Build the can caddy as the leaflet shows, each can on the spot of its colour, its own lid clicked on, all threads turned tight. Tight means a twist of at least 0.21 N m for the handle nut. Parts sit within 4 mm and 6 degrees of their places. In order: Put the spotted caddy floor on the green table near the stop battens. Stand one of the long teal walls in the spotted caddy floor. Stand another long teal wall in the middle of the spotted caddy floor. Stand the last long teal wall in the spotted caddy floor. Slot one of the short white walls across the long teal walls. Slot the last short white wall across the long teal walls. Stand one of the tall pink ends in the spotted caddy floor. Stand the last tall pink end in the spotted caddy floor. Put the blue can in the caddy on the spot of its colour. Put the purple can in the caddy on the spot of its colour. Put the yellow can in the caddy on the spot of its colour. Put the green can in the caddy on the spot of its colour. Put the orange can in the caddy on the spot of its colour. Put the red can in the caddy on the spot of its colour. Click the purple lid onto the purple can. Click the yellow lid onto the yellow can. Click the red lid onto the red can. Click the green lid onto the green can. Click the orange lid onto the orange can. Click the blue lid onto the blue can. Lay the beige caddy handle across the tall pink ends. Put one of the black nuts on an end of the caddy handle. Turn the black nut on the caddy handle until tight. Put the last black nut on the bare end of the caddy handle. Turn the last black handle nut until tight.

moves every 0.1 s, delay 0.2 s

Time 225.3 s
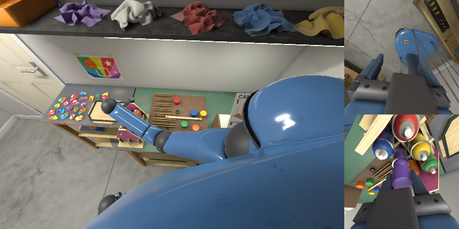C558 R436675352519594529417500556049e493631295 L433714237500600500587500550094e472632170 E472558

R500509500500500500505
R500507500
R500506500
R501507500
R501510500
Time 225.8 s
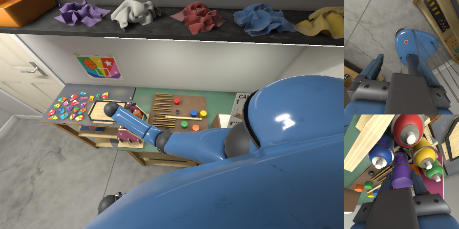C558 R436680352519594529417500556050e493631295 L434714237500600500587500550094e472632170 E472558

R501513500
hold
hold
R501506501
R500501501499500500512
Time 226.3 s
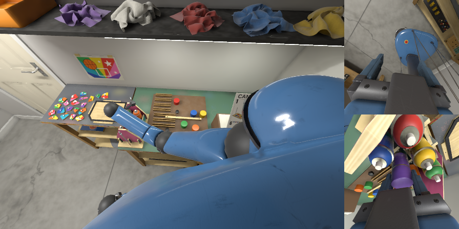C558 R435680353519594529417499556051e492631296 L433714237500600500587500550094e471632171 E472558

R500500501
hold
hold
R501500500500500500500
hold
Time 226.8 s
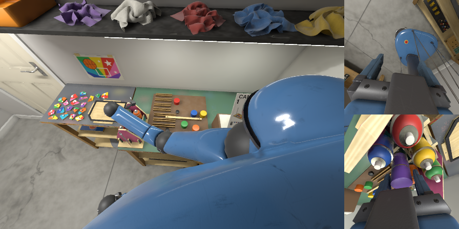C558 R436680352519594528417500556063e493631295 L434714236500600500587500550094e472632170 E472558

R500498500
R500490500
R500482500
R502474500
R506472501
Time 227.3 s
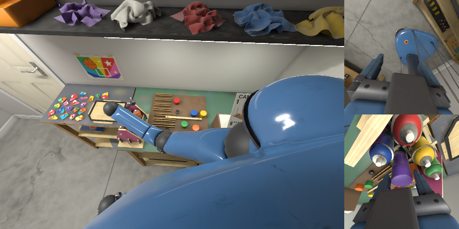C558 R436676352519594528417500556063e493631295 L434714236500600500587500550094e472632170 E472558

R519481504500501500500
R532494508499502500507
R541505510498504501500
R547512512498507502500
R549515512497509502500
